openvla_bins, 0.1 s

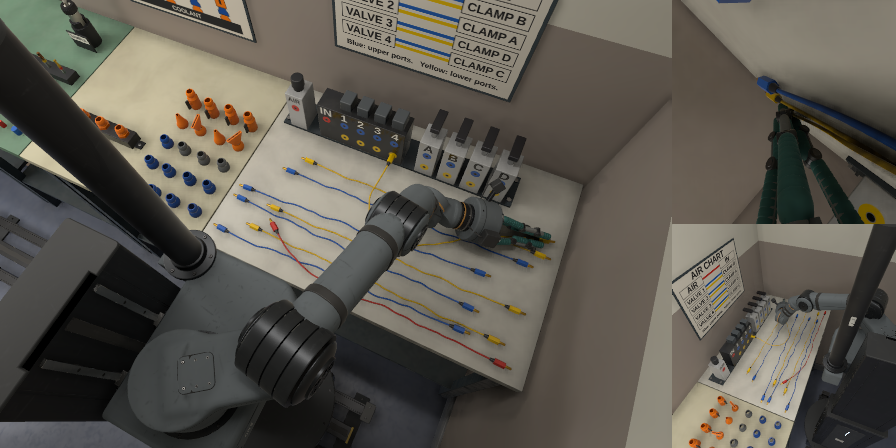R 477 33 1015, 94 23 24, -32 35 88, 15. Base. Camera 979, -5 -41 -91

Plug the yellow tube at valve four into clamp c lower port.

128 128 128 128 128 128 0 128 128 128
